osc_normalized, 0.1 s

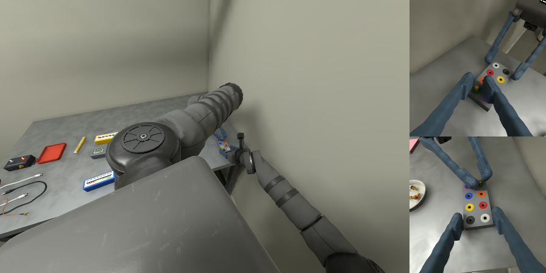R 391 411 24, 14 75 -64, 98 -18 0, 51. L 419 492 38, 28 -80 -53, -94 -34 2, 17. Camera 59 69 626, 33 59 -73, 87 -49 0

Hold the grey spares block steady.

[0.000, 0.000, 0.000, 0.000, 0.000, 0.000, 0.30, -0.004, -0.012, 0.013, 0.063, 0.028, -0.055, 0.09]
